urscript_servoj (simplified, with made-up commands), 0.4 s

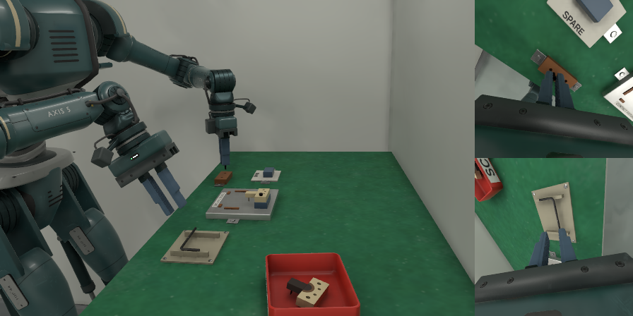R joints 32 57 -58 134 28 -83 -23, 392 -210 77, 50 0 -86, -86 0 -50, 18. L joints 53 53 -71 114 -114 89 85, 390 219 52, 0 1 -100, 45 -89 0, 7. Torso joints 417. Base. Camera 654 -930 336, -19 95 -23, 98 19 -4
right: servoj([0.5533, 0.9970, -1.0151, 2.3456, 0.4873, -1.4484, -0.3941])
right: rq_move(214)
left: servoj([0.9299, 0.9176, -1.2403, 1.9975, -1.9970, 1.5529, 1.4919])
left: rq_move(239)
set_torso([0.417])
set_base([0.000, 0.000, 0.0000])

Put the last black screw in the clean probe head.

left: servoj([1.0592, 0.6767, -1.2481, 1.8501, -1.9611, 1.6665, 1.3740])
left: rq_move(255)
